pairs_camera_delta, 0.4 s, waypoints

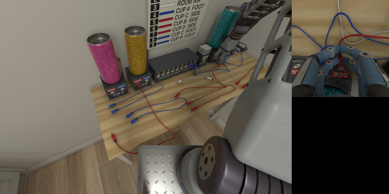R 490 -247 718, 7 51 86, -90 40 -17, 0, tips 19 -8 145, 18 4 143, -18 11 146, -18 -11 146. Base. Head 0 55. Camera 493, 0 -58 -82

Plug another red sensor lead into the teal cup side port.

position x=-3 y=-4 z=+3 thumb thumb_x=+0 thumb_y=+15 thumb_z=-8 index index_x=+0 index_y=-19 index_z=-11 middle middle_x=+0 middle_y=-28 middle_z=-15 ring ring_x=+0 ring_y=+29 ring_z=-16 | base forward=+0 left=+0 turn_left=+0.0
